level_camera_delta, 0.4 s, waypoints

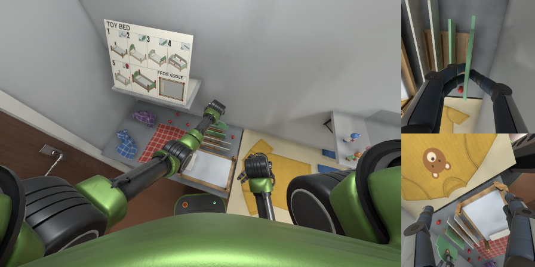R 249 735 186, 0 100 0, -70 0 -72, 126, tips 0 -75 146, 12 74 147, -12 74 147. L 105 827 536, -1 100 0, 31 0 95, 0, tips 0 8 144, 12 -9 146, -12 -9 146. Base. Camera 958, 0 88 47, 100 0 0

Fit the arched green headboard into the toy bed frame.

R500400501500500500500i500500500m500500500 L500399500t500477487i500519490m500519490
